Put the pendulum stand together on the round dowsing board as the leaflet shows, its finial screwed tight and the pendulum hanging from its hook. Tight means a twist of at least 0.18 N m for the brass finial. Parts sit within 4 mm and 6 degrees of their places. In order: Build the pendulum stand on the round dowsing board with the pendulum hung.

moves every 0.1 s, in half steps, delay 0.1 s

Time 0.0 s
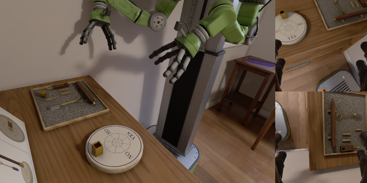C529 R462556451503589454420474445126t518426647i518574647m482574647r482426647e529530495 L527555394432572487477495597126t518574647i518426647m482426647r482574647e625528452

hold
R502500499t500506500i500494500m500494500r500506500
R502502496t500512500i500489500m500489500r500511500
R499506490503500500500t500511500i500489500m500489500r500511500
R497508484506500500500t500509499i500490499m500490499r500510499
R498510479508500501500t500506500i500489500m500489500r500511500
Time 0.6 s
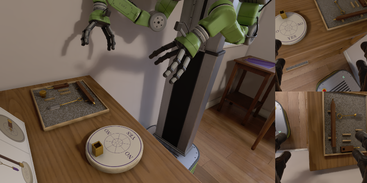C529 R462557449503589455420475445108t518438647i518562647m482562647r482438647e528530495 L527555394432572487477495597126t518574647i518426647m482426647r482574647e625528452

R499512474508502501500t500505500i500489500m500489500r500511500
R499512474508502501500t500505500i500488500m500488500r500512500
R499512474508500501500t500507500i500489500m500489500r500511500
R499512474508500501500t500508500i500489500m500489500r500511500
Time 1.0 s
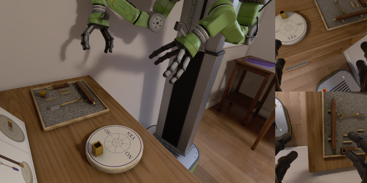C529 R461559444503592461420478444087t518446647i518548647m482548647r482452647e525531494 L527555393432572487477495597126t518574647i518426647m482426647r482574647e625528452

R498514473508502501500t500508500i500488500m500488500r500512500
R498514473507502502500t500509500i500488500m500488500r500512500
R499512474507500502500t500509500i500488500m500488500r500512500
R499512474507500499500t500509500i500488500m500488500r500512500
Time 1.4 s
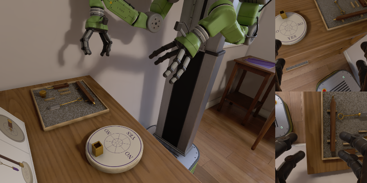C529 R460563438502594467420481443062t518456647i518535647m482535647r482465647e522532493 L527555393432572487477495597126t518574647i518426647m482426647r482574647e625528452

R499512474507502499500t500511500i500489500m500489500r500511500
R499512474508502501500t500512500i500494500m500494500r500506500
R499512474508500501500t500512500i500496500m500496500r500504500
R499514474508500501500t500501499i500497499m500497499r500503499
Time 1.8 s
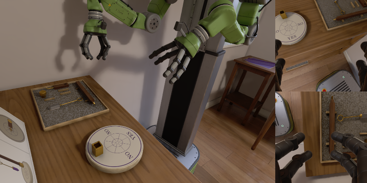C529 R460565433502596473419485443037t518470647i518523647m482523647r482477647e518532490 L527555393432572487477495597126t518574647i518426647m482426647r482574647e625528452

R498514473508502501500t500507498i500487496m500487496r500513496
R498512473508502501500t500503500i500499500m500499500r500501500
R498512473507500502500i500503501m500503501r500497501
R499512474507500502500i500503501m500503501r500497501
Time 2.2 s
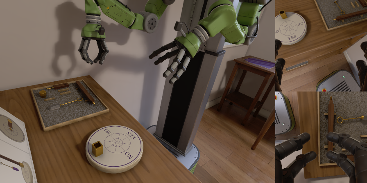C529 R459569427501598479419489443025t518476646i518517645m482517645r482483645e515532486 L527555393432572487477495597126t518574647i518426647m482426647r482574647e625528452

R499514474508502501500t500502501i500503501m500503501r500497501
R499512474508502501500t500502500
R499512474508500501500
R499512474508500501500i500501500m500501500r500499500
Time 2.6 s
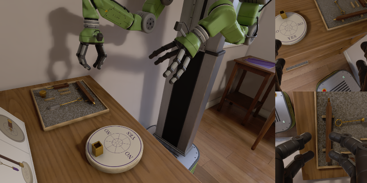C529 R459572422501599486418492443027t518478647i518521647m482521647r482479647e511531481 L527555393432572487477495597126t518574647i518426647m482426647r482574647e625528452

R499512474508502501500
R499512474506502500500
R499512474506500500500
R499514474508500501500
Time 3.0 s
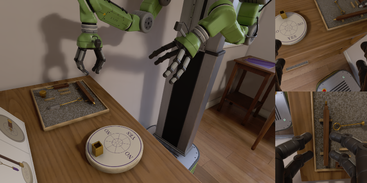C529 R459575416501600491418496443028t518478647i518522647m482522647r482478647e508530476 L527555393432572487477495597126t518574647i518426647m482426647r482574647e625528452

R499514474508500501500
R501512476507502502500
R500508479507502502500
R500506484
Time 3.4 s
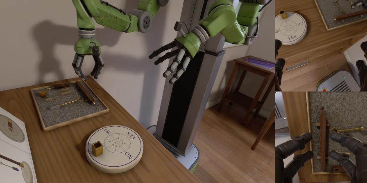C529 R458578411500600498418499443028t518478647i518522647m482522647r482478647e506529470 L527555393432572487477495597126t518574647i518426647m482426647r482574647e625528452

R499504490503500500500
R500502497
hold
hold
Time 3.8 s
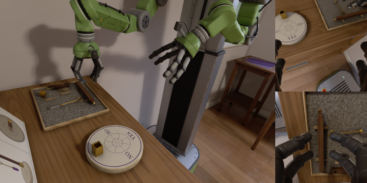C529 R458579409500600500418500443028t518478647i518522647m482522647r482478647e505528469 L527555393432572487477495597126t518574647i518426647m482426647r482574647e625528452

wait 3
R503498503
hold
hold
R501500502
